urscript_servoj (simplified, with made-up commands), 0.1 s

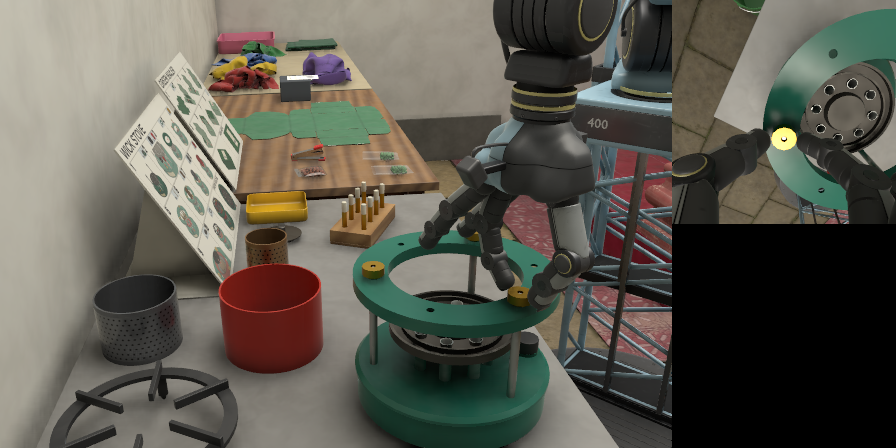R joints -28 36 -26 102 20 46 98, 720 96 208, 2 -1 -100, -26 -97 1, 26, tips 0 -26 176, 30 120 161, 0 23 178, -30 121 160. Torso joints 507. Base. Camera 1301 381 540, -66 -64 -39, -68 73 -3
servoj([-0.4965, 0.6210, -0.4617, 1.7877, 0.3467, 0.7981, 1.7034])
rq_move(212)
set_thumb([0.000, -0.026, 0.176])
set_index([0.030, 0.120, 0.161])
set_middle([0.000, 0.023, 0.178])
set_ring([-0.030, 0.121, 0.160])
set_torso([0.507])
set_base([0.000, 0.000, 0.0000])

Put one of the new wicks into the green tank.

servoj([-0.4970, 0.5786, -0.4719, 1.7931, 0.3216, 0.8304, 1.6831])
rq_move(227)
set_thumb([0.000, -0.020, 0.174])
set_index([0.030, 0.122, 0.159])
set_middle([0.000, 0.014, 0.175])
set_ring([-0.030, 0.123, 0.158])
